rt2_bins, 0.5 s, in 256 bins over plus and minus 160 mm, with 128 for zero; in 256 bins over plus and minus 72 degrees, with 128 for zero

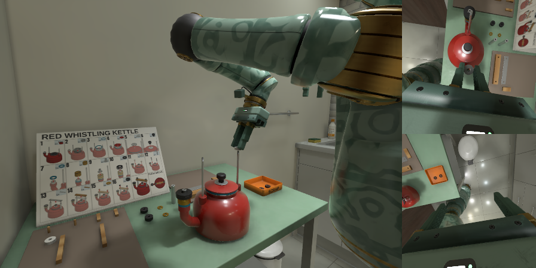R 381 -297 410, 3 1 -100, -1 -100 -1, 110. L 363 171 236, 4 44 -90, 99 -11 -1, 22. Base. Camera -42 570 345, 83 -54 -13, -54 -84 0

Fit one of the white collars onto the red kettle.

0 128 128 128 128 128 128 0 128 128 123 128 128 128 216 128 128 128
